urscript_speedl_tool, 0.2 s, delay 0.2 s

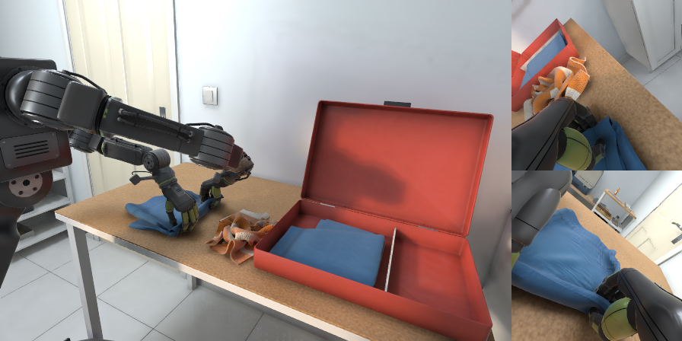R -149 483 985, -9 99 5, -84 -10 53, 8, tips 17 44 119, 20 65 124, 4 68 124, -12 70 121, -27 71 110. L -226 486 831, -7 100 4, -88 -9 46, 10, tips 17 -40 120, 20 -63 123, 4 -68 124, -13 -70 122, -27 -72 109. Base. Camera 501, 1 33 95, 100 -4 0

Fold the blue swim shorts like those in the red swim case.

speedl(in_tool([-0.002, 0.013, 0.000, 0.00, 0.00, 0.00]), a=5) # right
rq_move(255) # right
set_thumb([0.000, 0.014, -0.003]) # right
set_index([0.002, -0.008, -0.004]) # right
set_middle([0.000, -0.011, 0.000]) # right
set_ring([0.000, -0.008, 0.001]) # right
set_little([0.000, -0.011, 0.000]) # right
speedl(in_tool([-0.002, 0.016, 0.005, 0.00, 0.00, 0.00]), a=5) # left
rq_move(255) # left
set_thumb([-0.002, -0.016, -0.002]) # left
set_index([0.000, 0.012, -0.002]) # left
set_middle([0.002, 0.010, 0.001]) # left
set_ring([0.000, 0.006, 0.000]) # left
set_little([0.000, 0.007, 0.000]) # left
set_base([0.000, 0.000, 0.00])
